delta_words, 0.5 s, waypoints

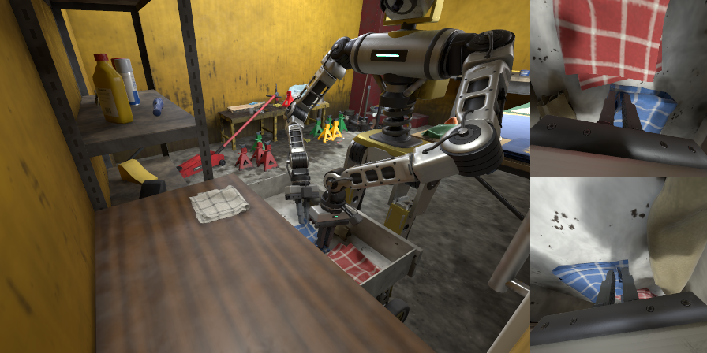R 125 542 707, 6 84 -54, 94 14 32, 13. L 167 536 586, -12 99 -8, -94 -14 -33, 13. Base. Camera 1269, -1 46 89, 100 2 0

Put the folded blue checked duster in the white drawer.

R down 1 near 1 tipaway 0 close 10 L up 1 tipaway 0 close 9
